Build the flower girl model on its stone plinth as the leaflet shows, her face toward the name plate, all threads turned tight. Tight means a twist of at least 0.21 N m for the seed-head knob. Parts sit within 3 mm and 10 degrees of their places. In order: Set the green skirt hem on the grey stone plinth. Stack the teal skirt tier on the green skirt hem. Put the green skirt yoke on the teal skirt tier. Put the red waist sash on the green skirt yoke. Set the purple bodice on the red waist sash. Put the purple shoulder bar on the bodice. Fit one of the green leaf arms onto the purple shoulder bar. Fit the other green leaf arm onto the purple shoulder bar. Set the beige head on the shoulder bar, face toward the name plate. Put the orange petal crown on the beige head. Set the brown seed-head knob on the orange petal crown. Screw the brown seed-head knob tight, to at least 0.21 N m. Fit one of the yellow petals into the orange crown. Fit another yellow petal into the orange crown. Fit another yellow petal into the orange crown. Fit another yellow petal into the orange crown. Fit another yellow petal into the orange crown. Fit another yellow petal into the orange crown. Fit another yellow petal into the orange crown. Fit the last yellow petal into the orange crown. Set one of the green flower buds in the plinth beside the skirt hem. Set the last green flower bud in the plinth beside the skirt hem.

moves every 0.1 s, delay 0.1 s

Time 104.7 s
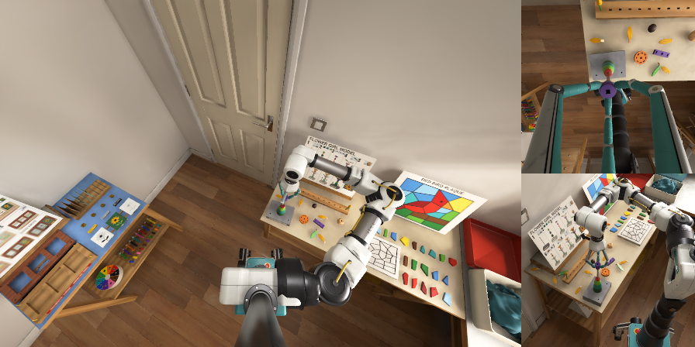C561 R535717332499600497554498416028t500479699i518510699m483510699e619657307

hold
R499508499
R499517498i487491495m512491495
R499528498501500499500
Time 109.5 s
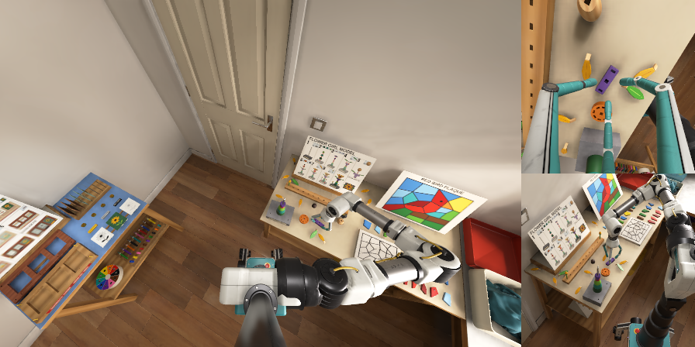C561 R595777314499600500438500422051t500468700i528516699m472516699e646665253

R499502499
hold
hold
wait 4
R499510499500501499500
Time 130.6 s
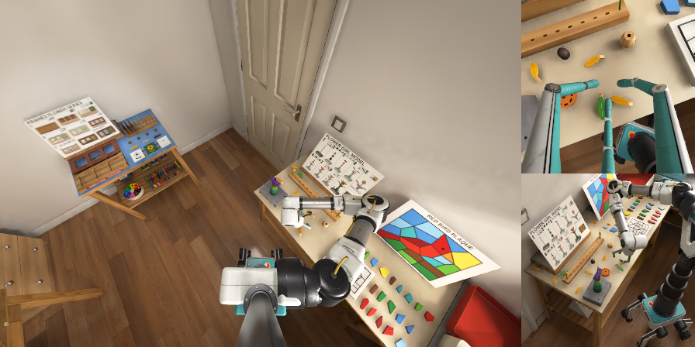C561 R566772314544588517494522403041t500473699i523514699m477513700e620679303

R466505505477452483500
R469506504477454483500
R475507503479459484500
R482507502482466487500
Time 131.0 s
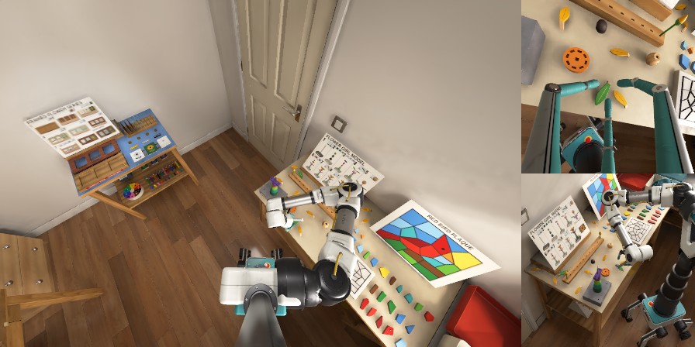C561 R556774317551583521551491414041t500473699i523514699m477513700e600680319

R490505500486476490500
R495503499491485494500
R498501499496492497500
hold
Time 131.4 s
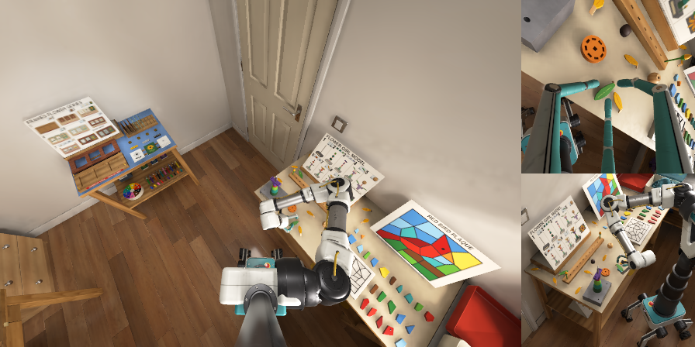C561 R553776317554581523570471435041t500473699i523514699m477513700e590680324

hold
hold
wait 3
R503503498
R507508496
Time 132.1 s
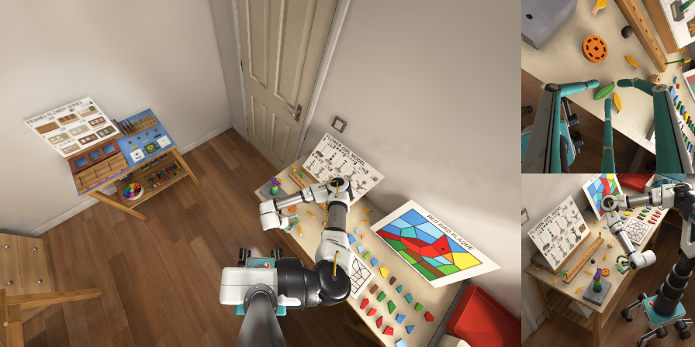C561 R553776317554581524571471436041t500473699i523514699m477513700e589679325

R512514494499501500500
R513517494
R511518495
R506516497
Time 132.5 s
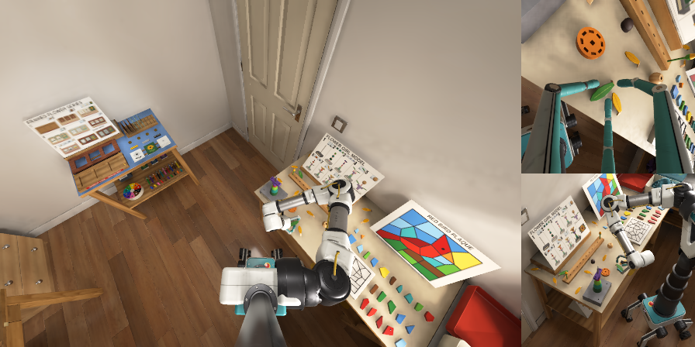C561 R557781316554581523571470436041t500473699i523514699m477513700e592681323

R502511498
R500507499
R499504499
hold
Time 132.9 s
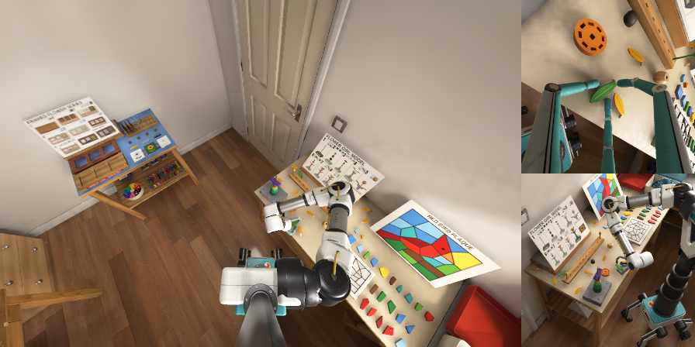C561 R558786315554581523571470436041t500473699i523514699m477513700e593684322

R499500499
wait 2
Rt500504501i496497501m504497500
Ri492495501
Rt500505500i496497500m504497500
Rt500505500i496498500m504497500
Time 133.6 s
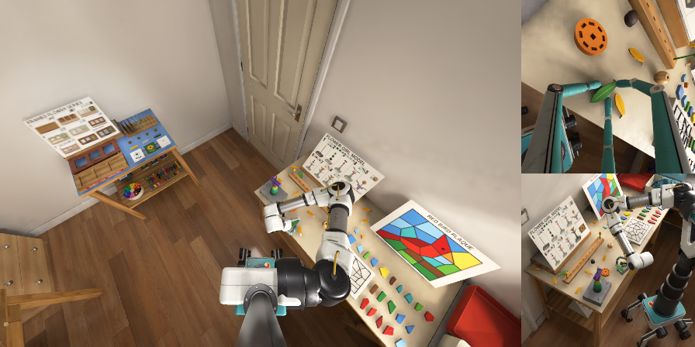C561 R558786315554581523571471436032t500478700i519511700m480512700e593684322

Rt500505499i495497498m505497499
Rt500505499i493496498m506496498
Rt500503498i496498498m505496498
Rt500504499i497498499m505495498
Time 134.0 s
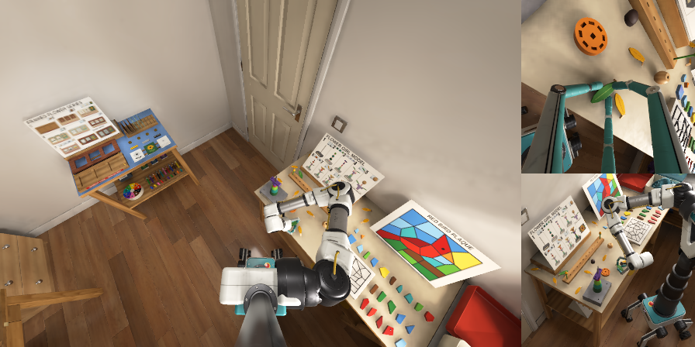C561 R558786315554581523571470436022t500481699i512507698m484511700e593684322

hold
hold
hold
Ri499500500m504494498
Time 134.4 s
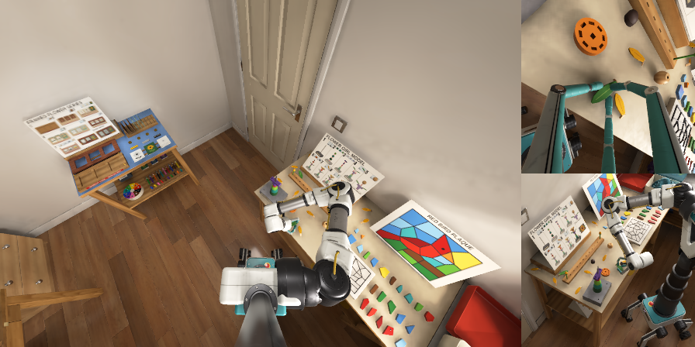C561 R558786315554581523571470436020t500482699i510505697m484511699e593684322

R500499499t500505498e500496501
Rm505494498
Rt500505499
Ri499499500m505493498
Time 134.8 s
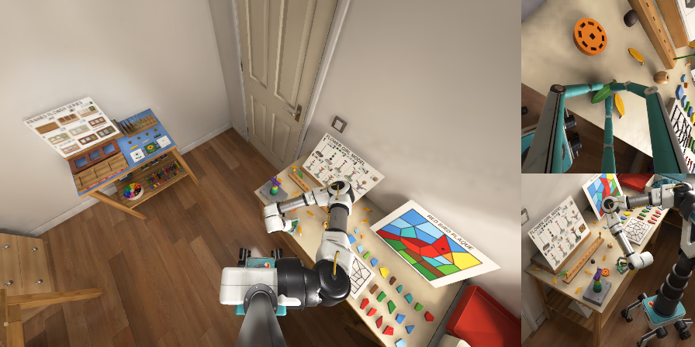C561 R558786315554581523571470436019t500482699i509505697m484511699e592683322

hold
hold
R499493500t500506498m506493498
R499486500i498499499
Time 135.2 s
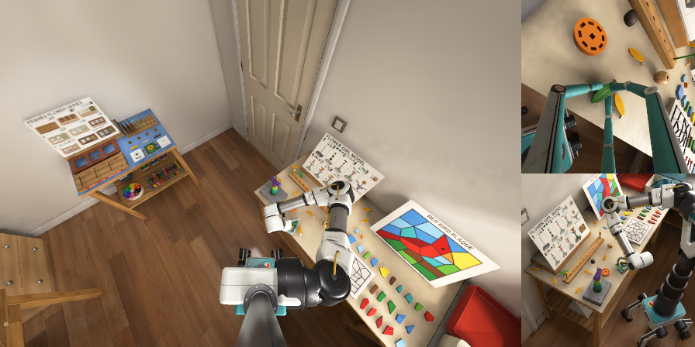C561 R558786315554581523571470436019t500482699i509505698m484510699e592683322

R499482499
R499482499
R499487499
Rm507492497
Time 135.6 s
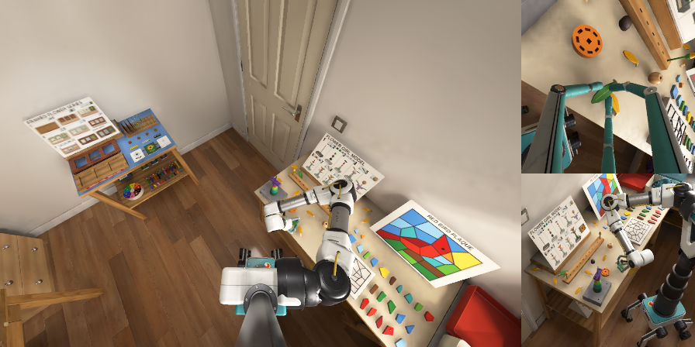C561 R558780316554581523571471436018t500482699i507504697m484511699e593680323

hold
Ri499499500
hold
R498498500500501500500t500506498m507491497
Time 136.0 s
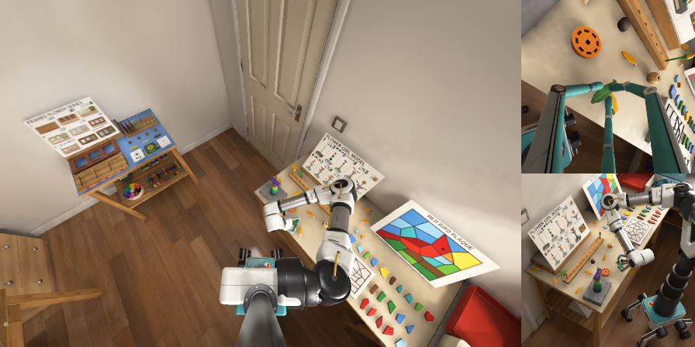C561 R558780315554581523571470436017t500482699i507504697m484511699e594679323

R494492503501504502500i499500500
R487484509502509506500
R474473520503515509500
R461463530504519512500
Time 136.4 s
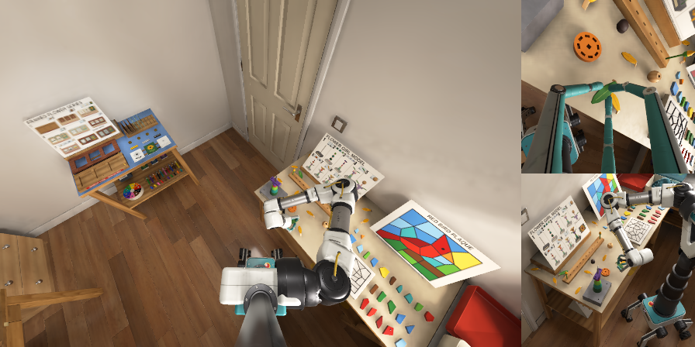C561 R555776317552583520568474431017t500482699i506504697m484510699e594678323

R452458537504521512500
R449457540503520512500
R450457541502520510500e481476513
R450457541502519510500e477470514
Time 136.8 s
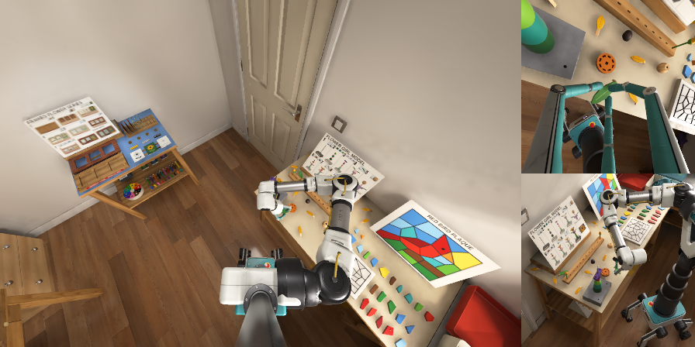C561 R539763330544589512551486415017t500482699i506504697m484510699e592673325

R450457543502520509500e473471514
R451457544502520509500
R454457545501520509500
R456457546500520508500
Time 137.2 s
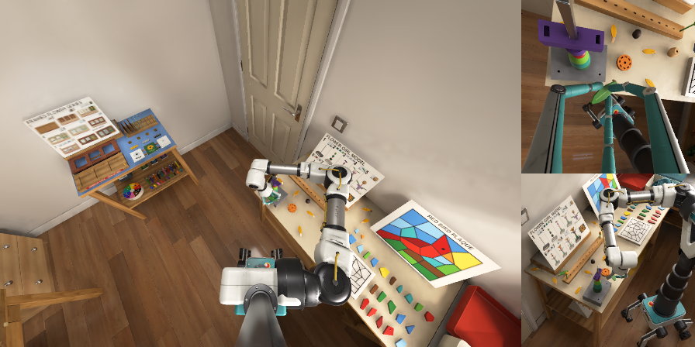C561 R521748345536593503529492405017t500482699i506504697m484510699e582663330

R459457548500521508500
R463458550500522508500
R473460550500522507500
R487465547499521506500
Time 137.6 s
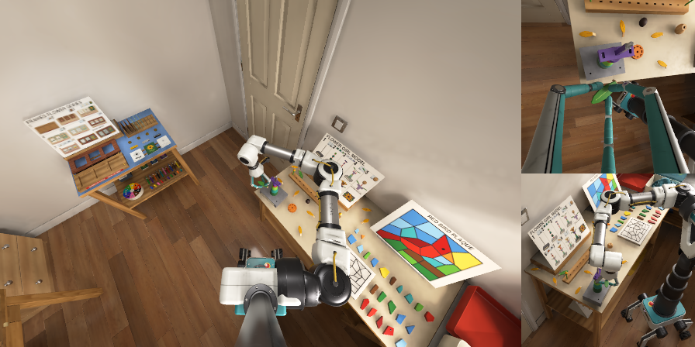C561 R507733362526596494504493400017t500482699i506504697m484510699e571658333

R507475539498520506500
R523484531498519505500
R531493519499515504500
R528498510499511503500
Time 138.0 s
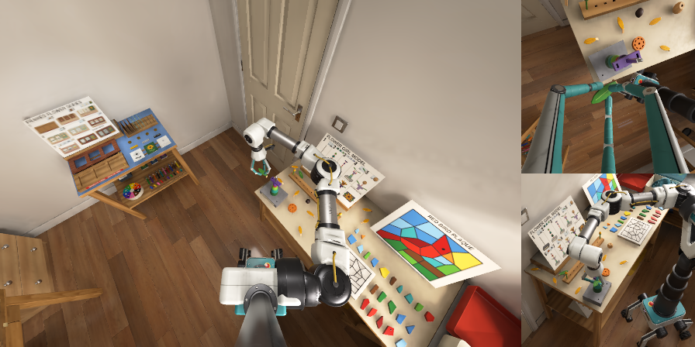C561 R509725375517598486480489403017t500482699i506504697m484510699e568655333

R517504503
R507507500500503500500
R501506499
hold
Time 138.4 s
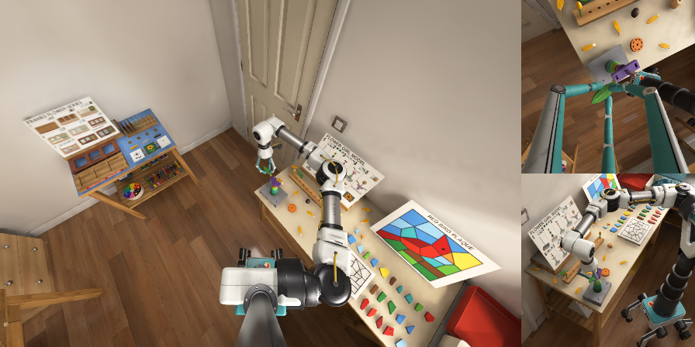C561 R515726377514598484473488405017t500482699i506504697m484510699e573656332

hold
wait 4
R501500497500501500500
R503501495500502500500
R504501494500503501500
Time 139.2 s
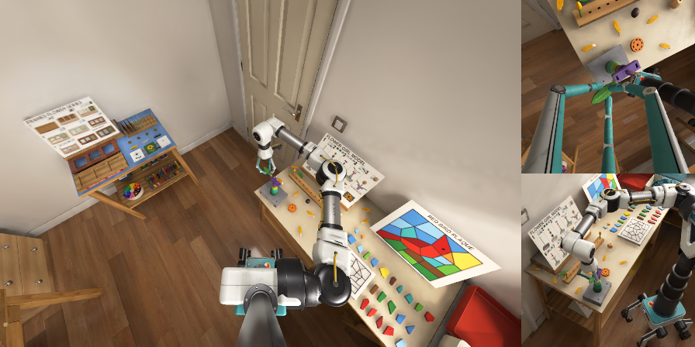C561 R515727377514598484472488405017t500482699i506504697m484510699e574657332

R504502494
hold
R501502497
R500501498
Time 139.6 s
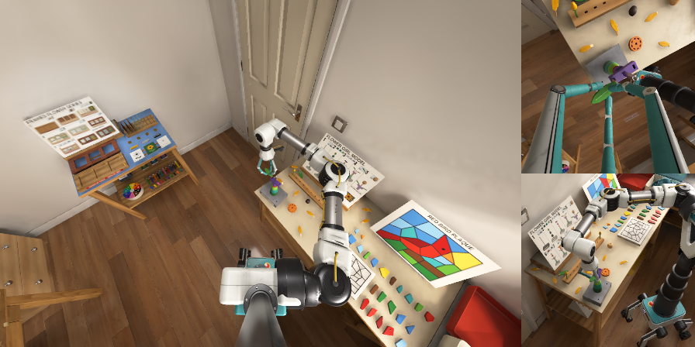C561 R516728375512598483470488405017t500482699i506504697m484510699e577658331

R500502498
R499502499
R499502499
R499502499
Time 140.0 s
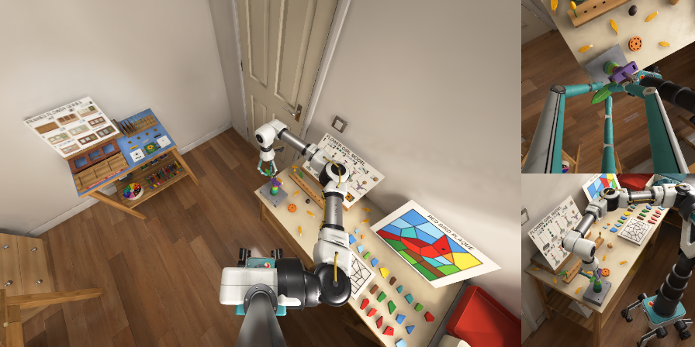C561 R517729375512598483470488405017t500482699i506504697m484510699e577658331

R499502499
R499502499
hold
hold
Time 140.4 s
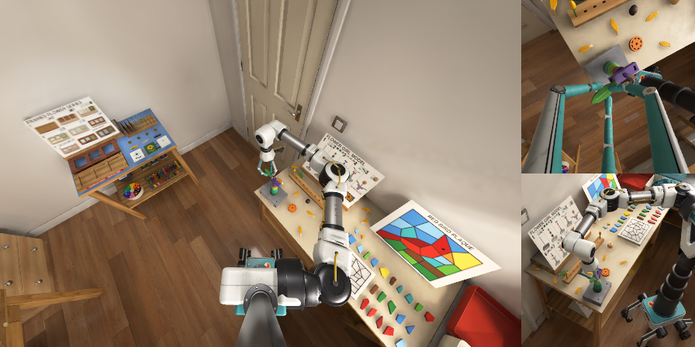C561 R517730375513598483470488405017t500482699i506504697m484510699e577659331

hold
hold
R498500499t500505499i499501500m507490497
hold
hold
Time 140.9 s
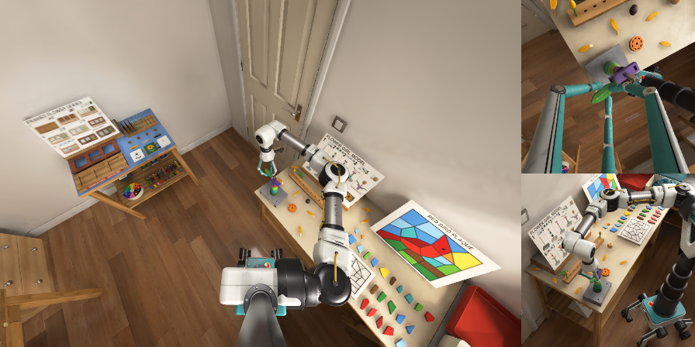C561 R517730375513598483470488405017t500482699i506504697m484510699e577659331

R499499499
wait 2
R499497499
R498494499i500499500
R497491500
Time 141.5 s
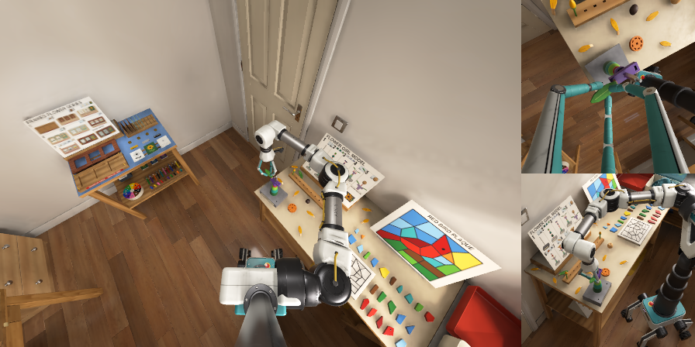C561 R517731375513598483470488405017t500481699i506504697m484510699e577659331

R496489501501501499500
R495490503
R495493503
R496496502
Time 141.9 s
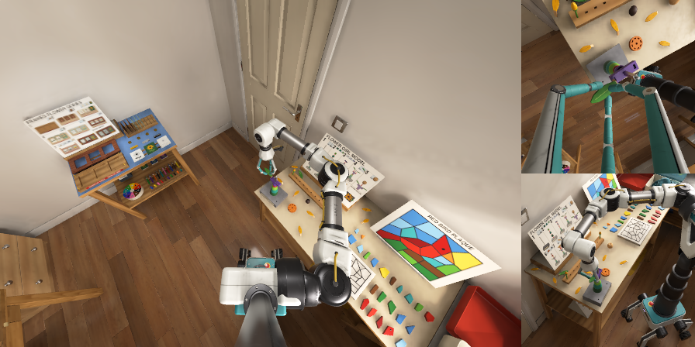C561 R516727376513598484469489406017t500481699i506504697m484509699e576657332

R497498501
Ri501500500m506492497
hold
hold
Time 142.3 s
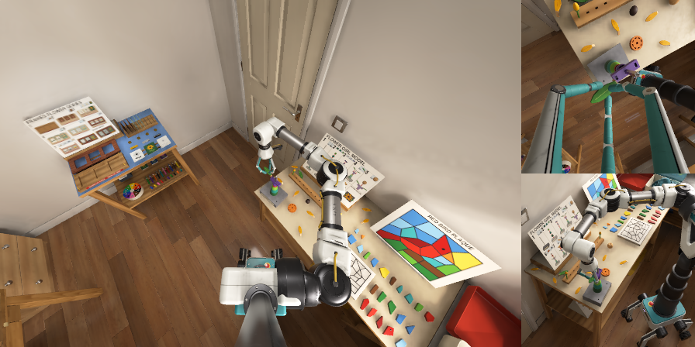C561 R515727377513598484469489406017t500481699i506504697m484510699e574657332

Rm507492497
Rt500507498i499500500
hold
hold
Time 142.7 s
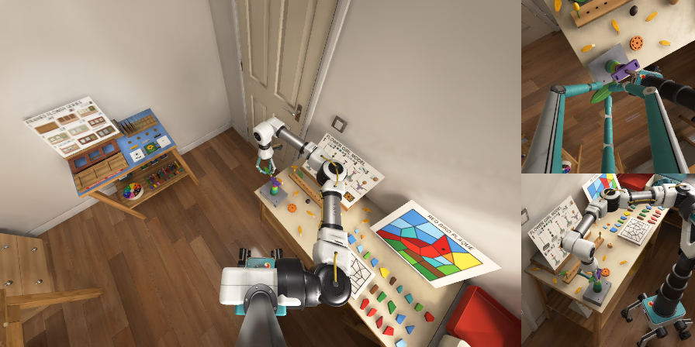C561 R515727377513598484469489406017t500481699i506504697m484510699e574657332

R501499497500499500500m507491497
R502500495
R503501495500498499500
R502502495
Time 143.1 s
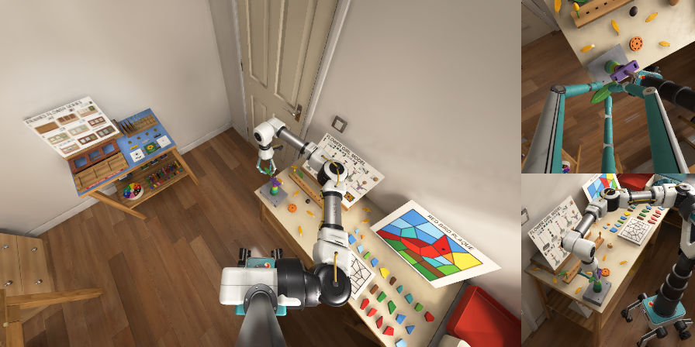C561 R516727376513598484470489405017t500482699i506504697m484510699e575657332

R501502496499499499500
R500501497
R500501498
R499501498
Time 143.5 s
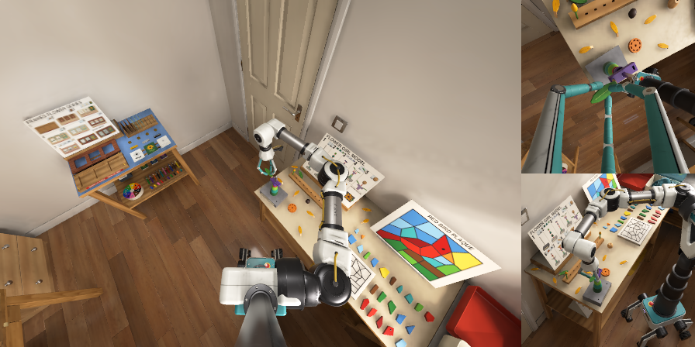C561 R517728375514598483471488405017t500482699i506504697m484510699e576657332

R499502498
R499502499
R499503499
R499502499
